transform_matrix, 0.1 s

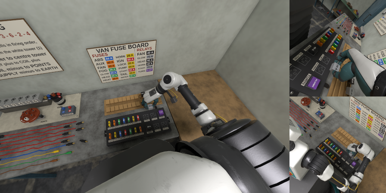R 364 -214 106, 1 -1 -100, 20 98 0, 23, tips 15 27 124, 24 65 125, 6 65 125, -10 42 57, -22 41 51. Base. Head -25 55. Camera 56 -35 720, 52 -24 -82, -42 -91 0
matrix: -0.980 0.198 0.010 0.364 0.198 0.980 -0.006 -0.214 -0.011 -0.003 -1.000 0.106; gripper: 0.023; thumb: 0.015 0.027 0.124; index: 0.024 0.065 0.125; middle: 0.006 0.065 0.125; ring: -0.010 0.042 0.057; little: -0.022 0.041 0.051
base: 0.000 0.000 0.000
head: -0.437 0.961

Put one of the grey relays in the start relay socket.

matrix: -0.980 0.198 0.006 0.341 0.198 0.980 0.000 -0.182 -0.006 0.001 -1.000 0.098; gripper: 0.008; thumb: 0.017 0.046 0.118; index: 0.023 0.055 0.123; middle: 0.006 0.055 0.121; little: -0.022 0.042 0.050
